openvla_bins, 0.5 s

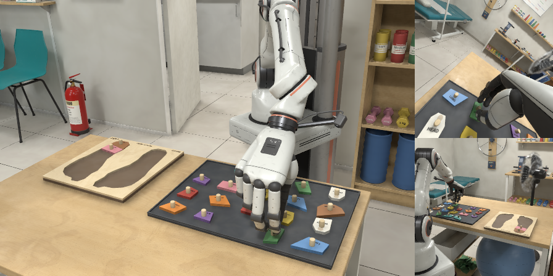R 144 176 912, 4 92 40, -52 36 -78, 16, tips 21 48 176, 34 85 178, 9 85 177, -14 57 94, -30 55 85. Camera 588, -4 -91 -40

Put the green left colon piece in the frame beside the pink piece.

129 137 132 128 128 128 3 128 132 128 128 121 128 128 123 128 128 128 128 128 128 128
